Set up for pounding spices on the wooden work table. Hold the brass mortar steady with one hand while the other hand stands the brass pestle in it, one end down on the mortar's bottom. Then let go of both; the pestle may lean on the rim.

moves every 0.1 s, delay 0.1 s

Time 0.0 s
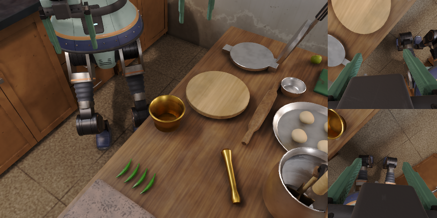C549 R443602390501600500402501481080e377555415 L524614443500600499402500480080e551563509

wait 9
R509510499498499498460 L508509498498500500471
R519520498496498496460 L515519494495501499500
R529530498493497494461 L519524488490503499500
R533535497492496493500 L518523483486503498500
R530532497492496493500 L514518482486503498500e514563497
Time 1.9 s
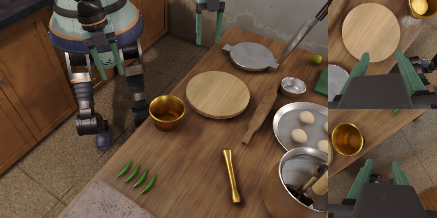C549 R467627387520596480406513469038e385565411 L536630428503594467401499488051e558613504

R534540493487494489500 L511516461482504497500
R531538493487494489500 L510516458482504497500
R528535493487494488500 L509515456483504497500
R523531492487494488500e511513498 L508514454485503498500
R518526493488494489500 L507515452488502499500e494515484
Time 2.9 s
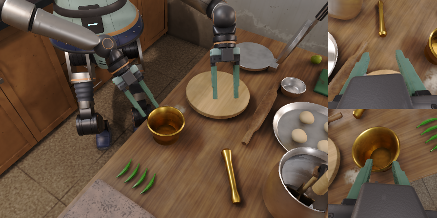C549 R489656381555570454421527445038e394580407 L546648380504573432400502497051e548634483

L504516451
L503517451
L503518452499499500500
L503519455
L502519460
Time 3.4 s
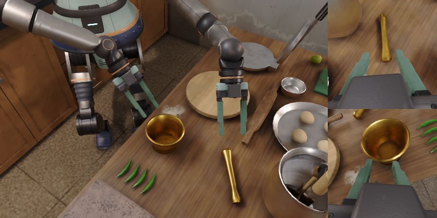C549 R489656381555570454421526445038e394580407 L547659352503573432400502497051e537635461

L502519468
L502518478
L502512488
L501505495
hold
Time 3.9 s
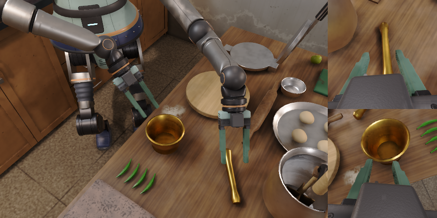C549 R489656381555570454421526445038e394580407 L548666341503573432400502497051e531633452

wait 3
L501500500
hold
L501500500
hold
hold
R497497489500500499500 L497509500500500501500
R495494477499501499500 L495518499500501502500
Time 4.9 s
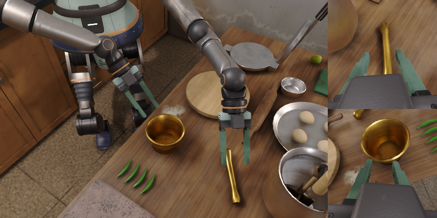C549 R489656381555570454421527445038e393580407 L548666341504573431400502497051e531633452

R494494464497503498500 L496521497
R496496459496503497500 L499517495500500501482
R500506464496503497500e503513498 L499513495
R505515473496503498500 L500509496500500500460
R509519484497502499500 L500506498500500499462
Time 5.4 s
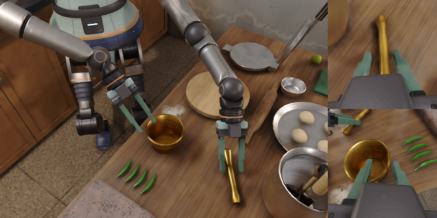C549 R488656362555565448419527447038e393585406 L547676339501573432400500498033e528634450

R509517492499501499489
R507513496
R505510498
R502506499
hold
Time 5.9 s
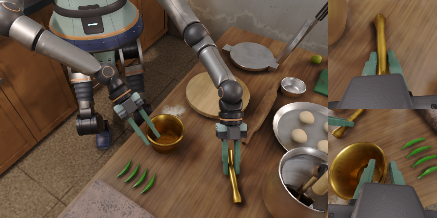C549 R491664359555564446419527448027e397592406 L547677339502573432400501498020e527634449

hold
R500500500500500500473
hold
hold
hold
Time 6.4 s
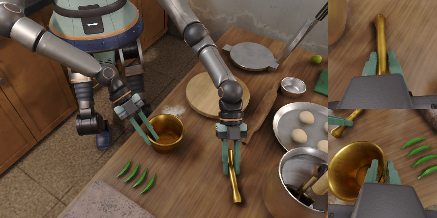C549 R491664358555564446418527449012e397592406 L547677339502573432400501497020e527634449

hold
hold
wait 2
R503499507 L497493502502499502500
R503499512 L493485505504497504500
R504499518 L490476506505494506500
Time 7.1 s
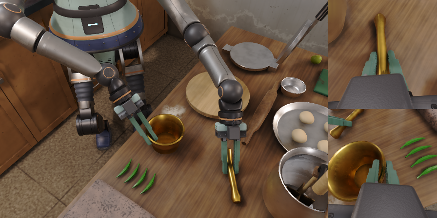C549 R491664359554564445418525449012e397592406 L545675340501576434400498495020e528633449

R504499521501498499500 L488473508507492508500
R504499522 L486473510509490510500
R504499521 L485474511511489511500
R504499521 L484475511511490511500
R503499520 L483476511511490510500
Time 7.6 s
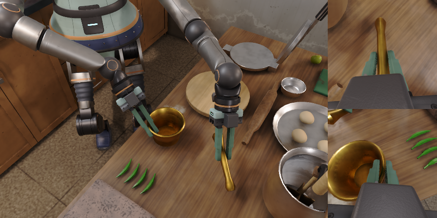C549 R492664367554564445418526449010e397592406 L538662345497586449405483476020e527627445

R503499519 L483477512511489510500
R503499517 L483478513511489511500
L484479514510490511500
R502499504 L483480514510490511500
L482481514511490510500
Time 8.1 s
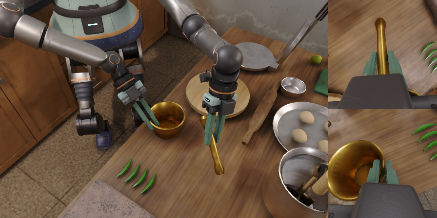C549 R492664372554564446418526449010e397591406 L529651353488593466416472453020e524619439

L483482514511490510500
L483482514511489511500
L484484514511489511500
L484485515511490511500
L484486515511490511500
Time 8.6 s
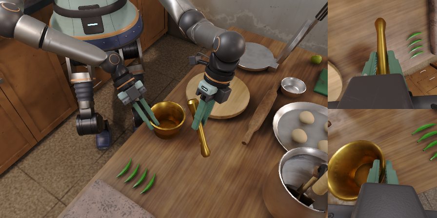C549 R492664372554564446418526449010e397591406 L519642360474595483434470432020e521613435

L485487515511489510500
L485488515511489510500
L485489515511490511500e505495502
L485490515511490511500e513493505
L488492515511489511500e515495507
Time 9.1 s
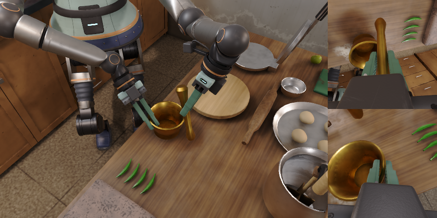C549 R492664372554564446418526449010e397591406 L511637368458591496455475415020e523610436

L487493515511489511500e514498508
L488494515511490511500e512501508
L489496515511490511500e510505508
L490497514511489511500e510508509
L490498514511490510500e509509509
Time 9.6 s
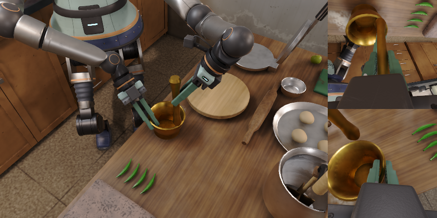C549 R492664372554564446418526449010e397591406 L504635377439579504479489403020e529612440

L491500513510491509500e509511510
L492501513509491509500e510513512
L491502514507493507500e512512514
L491502514505496505500e512509515
L494501510e508504509
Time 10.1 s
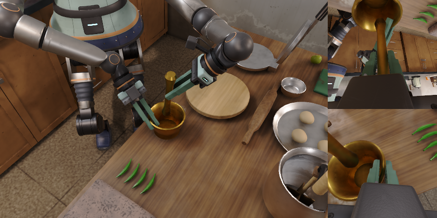C549 R492664372554564446418526449010e397591406 L499636384429570506492500400020e535618447

hold
hold
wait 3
L499499500
hold
hold
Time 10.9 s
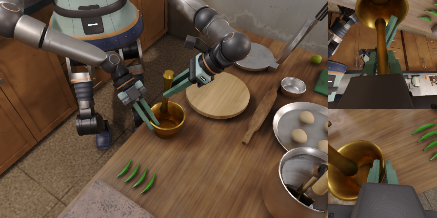C549 R492664372554564446418526449010e397591406 L499636384429570506492500400020e535619448

hold
L501509500500500498500e503500504
L503520500500500495500e505500505
L503527500499500494500e504504506
L503529500499500494500
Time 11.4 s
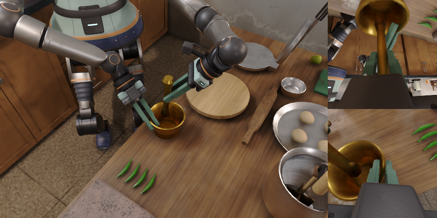C549 R492664372554564446418526449010e397591406 L500644384433574506492500400020e537619449

L502527500
L501521500500500499500
L500515501
L500511501
L500508500
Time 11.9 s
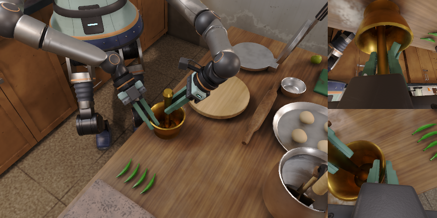C549 R492664372554564446418526449010e397591406 L500655384436576505492500400020e536623451

L500505500
L501505500
hold
hold
L500503500
L500501500
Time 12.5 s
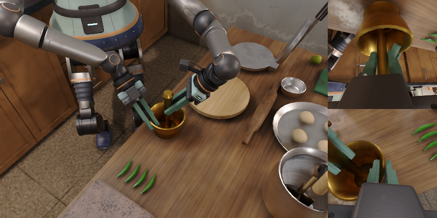C549 R492664372554564446418526449010e397592406 L500655383435576505492500400020e536624451

hold
L501502500500500499517
hold
hold
hold
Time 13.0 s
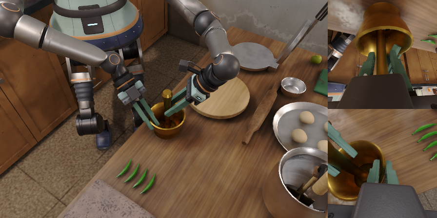C549 R492664372554564446418526449010e397591406 L500656383436577506492500400036e536624451

R502499502500499499518 L500498501
L505492500
R499498501 L512484499
R494491502 L518474498
R488482506 L522465498
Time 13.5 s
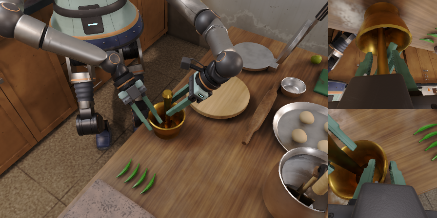C549 R492663373555564446419526448028e395590406 L504651383436577506492500400037e537620450

R480474512e480474498 L523459498e505469494
R473469517500500500532 L522457498500500500523e505463493
R469471519 L520460498e502464494
R469477520 L516465498e498469493
R474484518 L513472498e496475495
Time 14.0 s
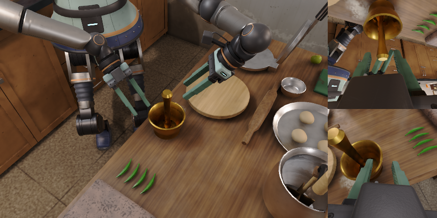C549 R479649381556563446419527448046e382577405 L515630382436577505492500400052e538602446

R481489514 L509479499e497479496
R489494507 L505489499
L501496499
hold
hold
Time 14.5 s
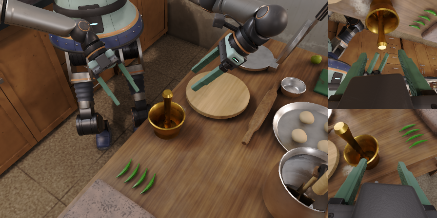C549 R472645386556563446419527448060e377574406 L518622382436577506492500400060e537596444

hold
hold
hold
hold
hold
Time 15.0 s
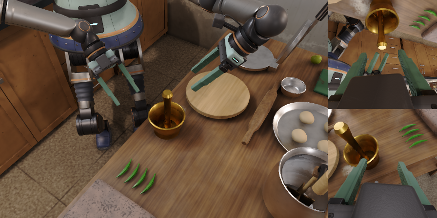C549 R472645386556563446419527448060e377574406 L518622382436577505492500400060e537596444

hold
hold
hold
hold
hold
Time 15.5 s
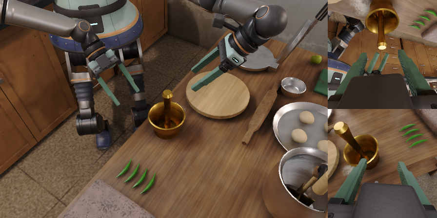C549 R472645386556563446419527448060e377574406 L518622382436577505492500400060e537596444

done
